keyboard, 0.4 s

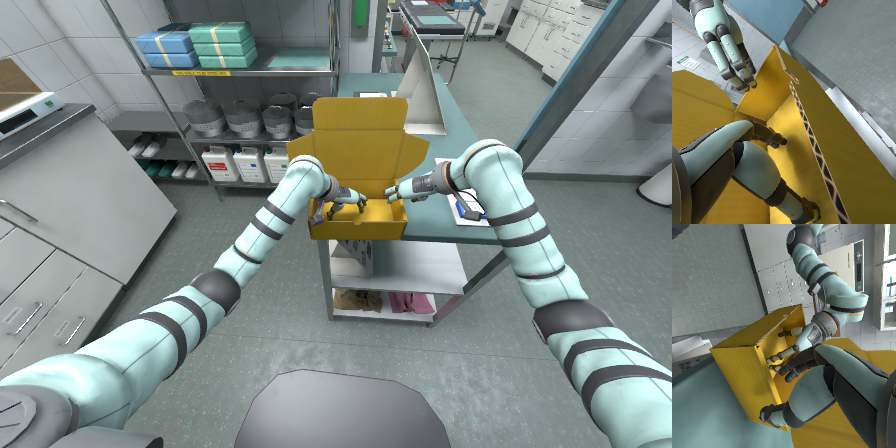R 159 398 394, 1 86 50, -100 -1 2, 45, tips 12 11 105, 17 69 105, 3 68 106. L 23 471 418, -3 98 21, -95 4 -30, 81, tips 14 9 102, 19 -82 106, 3 -89 106. Base. Camera 1344, -1 78 63, 100 2 0

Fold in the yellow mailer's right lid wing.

R> r7 s3 z3 index 0 -1 0 L> x14 index -1 -2 0
